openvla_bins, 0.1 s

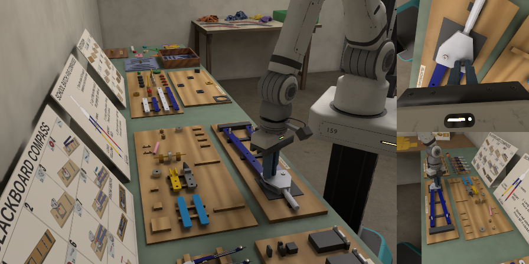R 180 101 849, 2 90 44, -76 30 -58, 10. Base. Camera 511, -1 -90 -44

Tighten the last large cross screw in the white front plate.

128 129 128 128 167 147 0 128 128 128
